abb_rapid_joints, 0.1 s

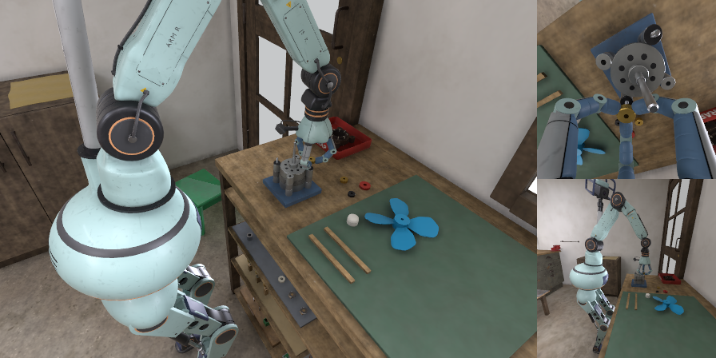R joints 9 23 118 3 31 -44, 405 -68 107, 0 0 -100, 84 54 0, 18, tips 0 -17 131, 15 8 131, -15 8 131. Torso joints 282. Base. Camera -101 -642 666, 42 65 -63, 85 -53 1
MoveAbsJ [9.3,22.6,118.5,2.7,31.4,-44.0], vmax, fine, tool0;
g_MoveTo 18.5;
Set_thumb [0.0,-17.4,131.3];
Set_index [14.9,8.1,131.5];
Set_middle [-15.4,8.1,131.3];
Set_torso [282.2];
Set_base [0.0,0.0,0.0];

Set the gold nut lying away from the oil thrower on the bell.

MoveAbsJ [9.3,23.3,118.6,2.8,30.6,-44.0], vmax, fine, tool0;
g_MoveTo 3.5;
Set_thumb [0.0,-12.1,128.5];
Set_index [7.8,3.6,127.3];
Set_middle [-7.7,4.9,127.2];
